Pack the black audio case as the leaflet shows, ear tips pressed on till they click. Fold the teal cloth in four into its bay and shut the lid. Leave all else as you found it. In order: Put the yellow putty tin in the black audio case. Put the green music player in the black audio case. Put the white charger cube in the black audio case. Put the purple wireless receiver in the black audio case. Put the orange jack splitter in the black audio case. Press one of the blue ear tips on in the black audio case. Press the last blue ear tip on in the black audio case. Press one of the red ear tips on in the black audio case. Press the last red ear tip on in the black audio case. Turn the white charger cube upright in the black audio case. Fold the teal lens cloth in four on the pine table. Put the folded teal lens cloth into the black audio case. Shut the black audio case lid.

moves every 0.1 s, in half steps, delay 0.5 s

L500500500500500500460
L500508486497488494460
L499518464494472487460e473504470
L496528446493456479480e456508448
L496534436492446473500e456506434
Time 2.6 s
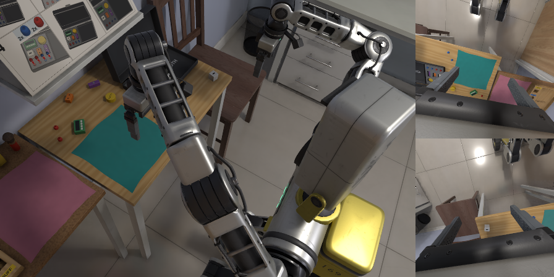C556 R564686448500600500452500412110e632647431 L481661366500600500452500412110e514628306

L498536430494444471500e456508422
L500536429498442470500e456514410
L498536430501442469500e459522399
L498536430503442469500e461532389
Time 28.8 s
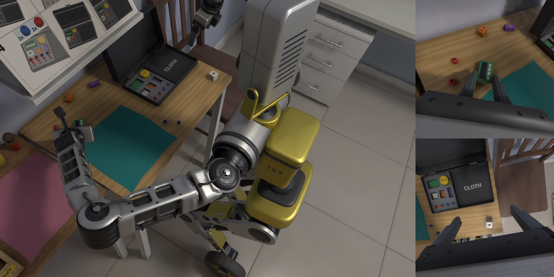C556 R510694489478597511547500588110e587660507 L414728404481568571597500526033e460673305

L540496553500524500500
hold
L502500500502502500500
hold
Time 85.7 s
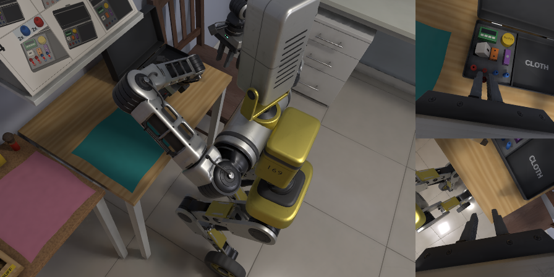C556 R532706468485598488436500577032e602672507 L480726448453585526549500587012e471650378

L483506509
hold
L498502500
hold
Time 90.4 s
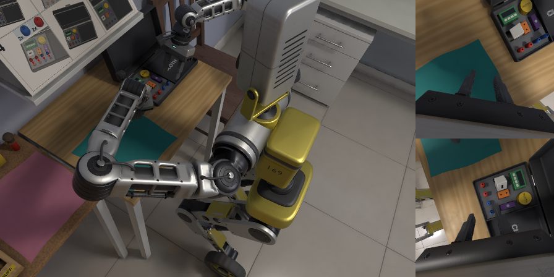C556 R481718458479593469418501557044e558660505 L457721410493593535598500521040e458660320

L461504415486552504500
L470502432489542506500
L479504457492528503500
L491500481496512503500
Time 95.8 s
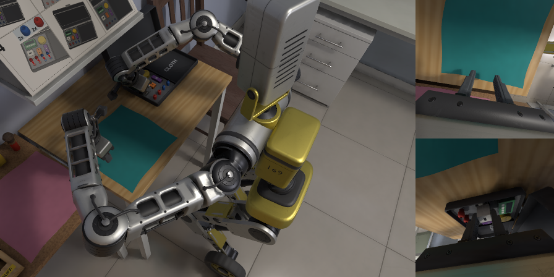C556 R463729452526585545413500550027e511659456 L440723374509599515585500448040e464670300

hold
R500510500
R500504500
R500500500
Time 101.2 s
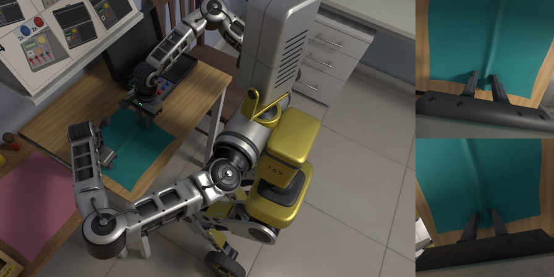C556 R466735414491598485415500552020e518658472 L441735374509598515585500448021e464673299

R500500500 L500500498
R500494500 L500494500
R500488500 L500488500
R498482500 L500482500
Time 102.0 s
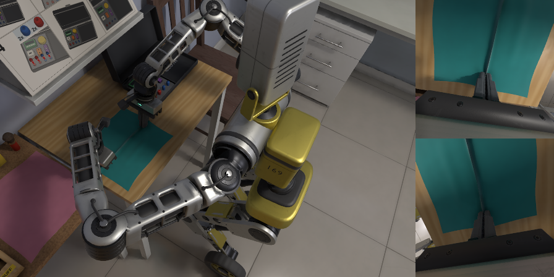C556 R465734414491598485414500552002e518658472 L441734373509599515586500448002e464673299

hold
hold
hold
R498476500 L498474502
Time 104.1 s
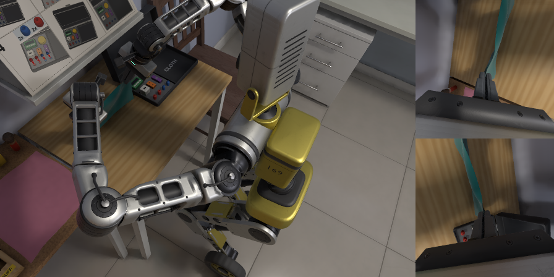C556 R450703435456590505421459546002e531642476 L427703395474590535579541454002e462662307

hold
hold
hold
R515516492 L515516492
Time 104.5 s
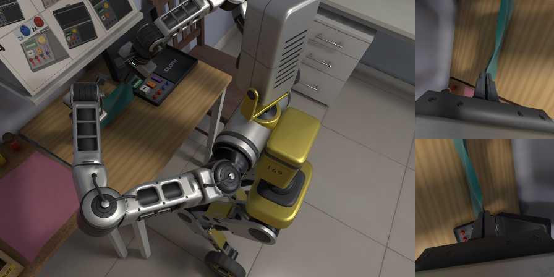C556 R450703435456590505421459546002e531642476 L427703395474590535579541454002e462662307

R532532483 L532532481
R539536478 L541538476
R543536475 L543536475
R545536475 L543536475
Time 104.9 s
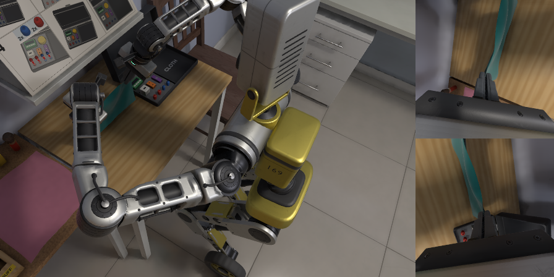C556 R450703435456590505421459546002e531642476 L427703395474590535579541454002e462662307

R543534475 L543536475
R543536475e498490488 L543538475
R541540476e496490484 L541538476
R539540476 L539540476
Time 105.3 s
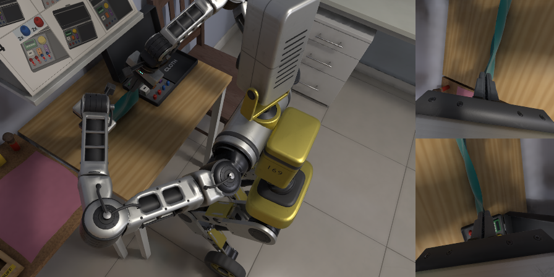C556 R458711431456590505421459546002e532641476 L435711390473590535579541454002e464666301

R539540478500500498500 L539540478500500498500
R539538478497500492500 L539538478497500492500
R537536478494500487500 L537536478492500487500
R535534479491500483500 L535534479489500483500
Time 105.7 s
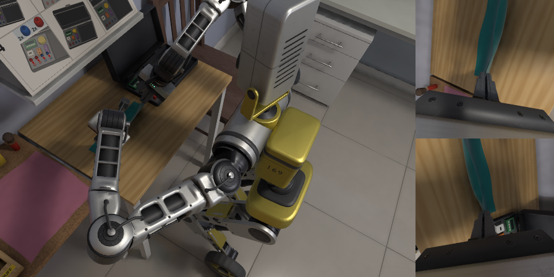C556 R468719425456590505421459546002e532639474 L444719385473590535579541454002e468670294

R536532481489500481500 L535532479489500481500
R534526481489500481500 L534526481489500481500
R530520483490500485507 L530520483491500483507
R521510491493500491500 L518510487494500489500
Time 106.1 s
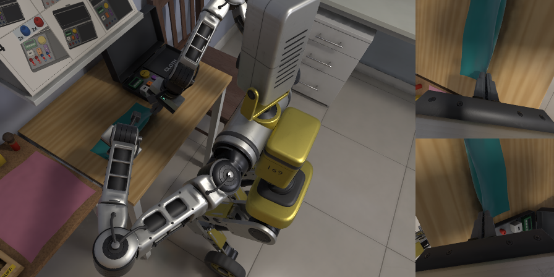C556 R476727421461592503419464546002e529640473 L453727380478592533581536453002e470674290

R514502496497500492510 L509502491497500494510
R510500497497500494500 L509498493497500494500
R513498492495500493500 L513498492495500493500e500488502
R522496487492500487500 L523496489492500489500e500488500
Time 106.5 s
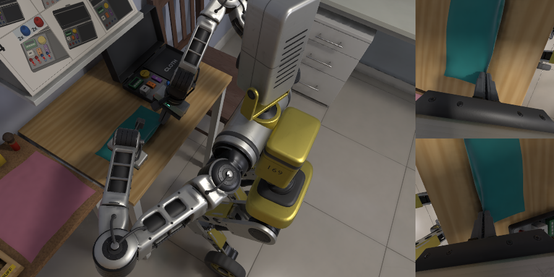C556 R483733416473596496415478549008e527645475 L460733376491596526585521451008e470676290

R528494484492500485500 L528494486492500485500
R521496489494500489500 L521496489494500489500
hold
hold
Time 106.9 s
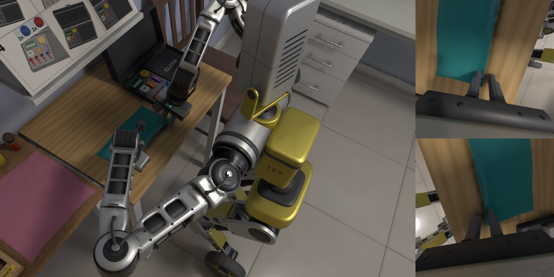C556 R486733415478597493414484549018e527646476 L463733374496597523586515451018e471675290

hold
R506472497498500498500 L505474495497500496500
R509450493497496494540 L510448488495498495500
R497462492500482490540 L505452465497486492500
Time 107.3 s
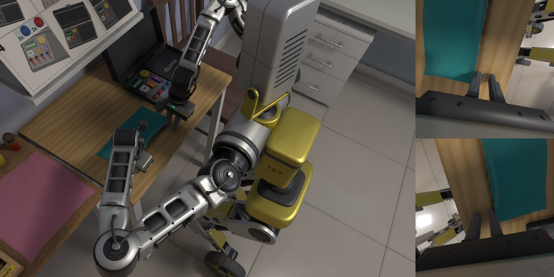C556 R490732413486598488414493550018e527647478 L467732372503598519587507450018e471674290

R478488491502468490540 L494472436499474490500
R468500489507454491514 L489478413499464492500
R464500489509446495500e465520469 L490474406502460498500
R462502490512444498500 L492478416502464500500
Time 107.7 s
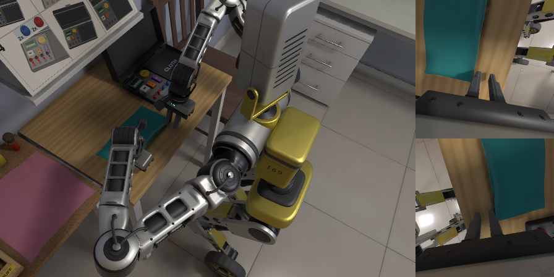C556 R491727412487598487413495549023e529646479 L468727371504598517587505451018e472673289

R462502488512442500500 L494486434500472500500
R460500488512442500500 L497492464
R462500490512442502500 L498498488498496500500
R462500490511442504500
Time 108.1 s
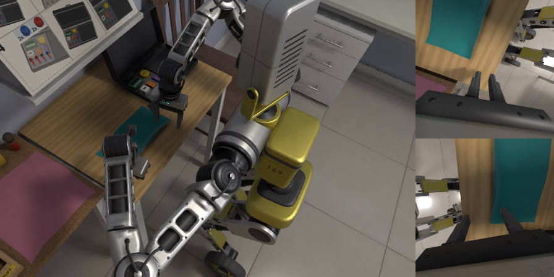C556 R485725410498599489402500519068e523651475 L466720354505598519596500474018e486683277

R462500490511444504500
R460500490511444504500
R460502488509442507500
R462502488507442509500
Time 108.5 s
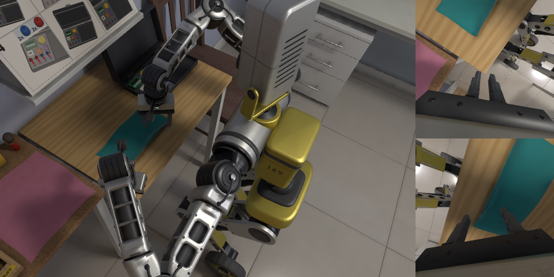C556 R477725408500600498403500475068e516655467 L465718345502598520599501486018e493688273

R464500489507446509500
R471498492507456507500
R479500493505466505500
R487500496501482504500
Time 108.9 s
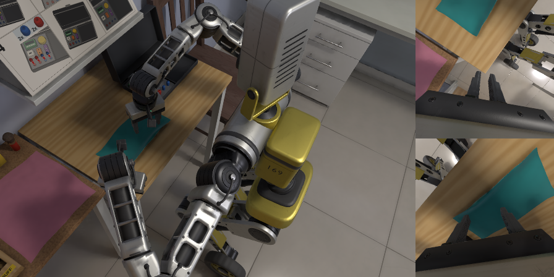C556 R468725405496600505422500437068e512658460 L465718345502598519599500486018e493688273

hold
R500500500500500500500
hold
R500504500
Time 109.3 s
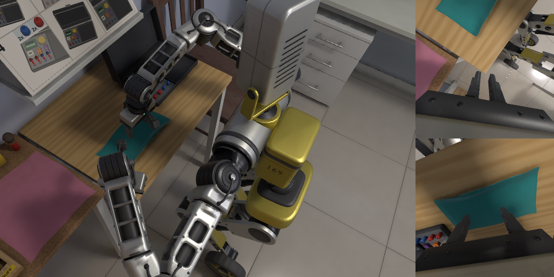C556 R462725403489599508448501414068e511660456 L465718345502598519599500486018e493688273

R502522498e500502498
R503542495500498500500
R501542496
R500534500
R500524500
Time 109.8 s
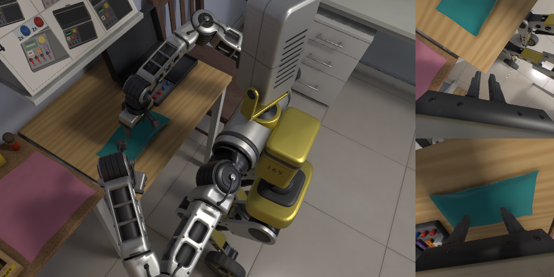C556 R461726403488599507450500413068e510660456 L465718345502598519599500486018e493688273

R500516500
R500508500
R498510502500500500490
R498510502500500500490
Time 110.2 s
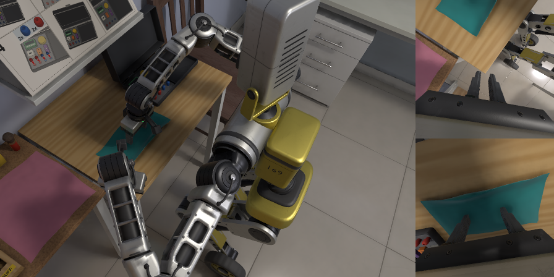C556 R462734402488599507451500413068e509663456 L465718345502598519599500486018e493688273

R498510502500500500490
R496510503500500500490
R496510503500500500490
R496510503500500500490
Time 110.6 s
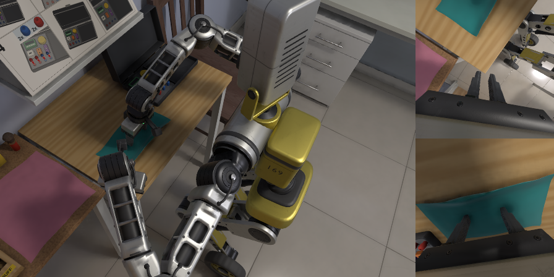C556 R461735402487599507451500413061e509664456 L465718345502598519599501486018e493688273

R496510503500500500490
R496510503500500500490
R496510503500500500490
R496510503502500500490
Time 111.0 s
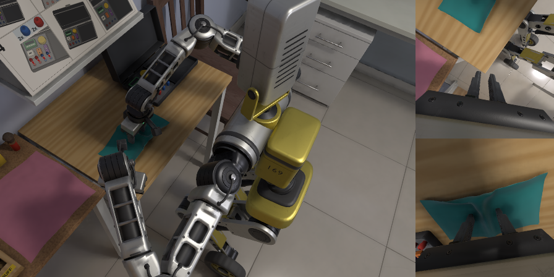C556 R461735403487599507451500413041e509664456 L465718345502598519599501486018e493688273

R498510502502500500490
R498508502500500500490
R499506504500500500493
R501502504500500500494
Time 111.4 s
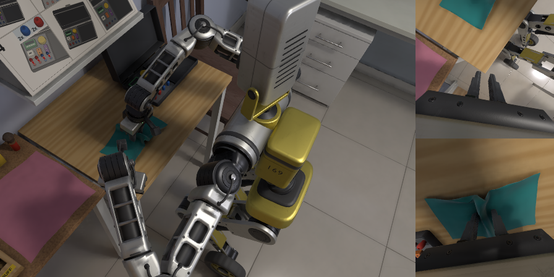C556 R461735403487599507451500413022e509664456 L465718345502598519599501486018e493688273

R501496504502500500495
R500482502502500500495
R500468500500500500495
R500458500
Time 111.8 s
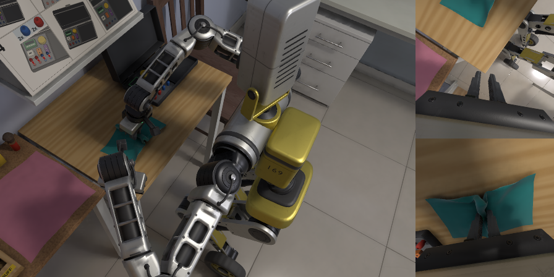C556 R460735403487599507451499413010e509664455 L465718345502598519599501486018e493688273

R500456500
R500470500
hold
L500500500
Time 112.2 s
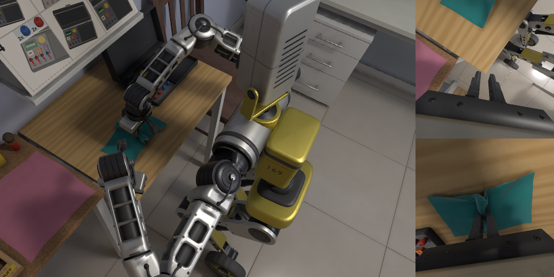C556 R460731403487599507451500413008e510662456 L465718345502598519599500486018e493688273

hold
hold
R502516500
R502532500
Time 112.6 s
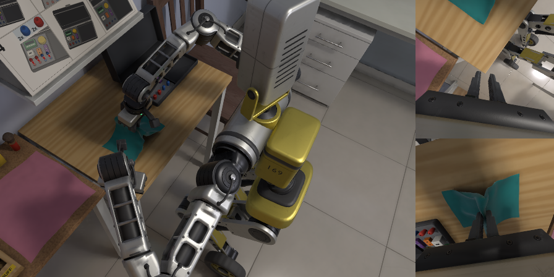C556 R460725403487599507451500413008e511660456 L465718345502598519599500486018e493688273

R502538498
R502534498498500500510
R502522500489500506507
R500508500478500513500
R500500500472500516500
R500498500472500514492
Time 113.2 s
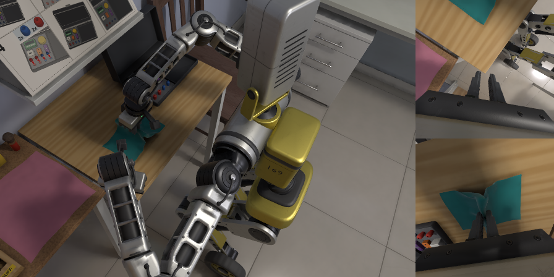C556 R460730403487599507451500413008e510662456 L465718345502598519599500486018e493688273

R500498500483500509492
R500498500496500503495
R500496500511500494500
R500494502522500487500
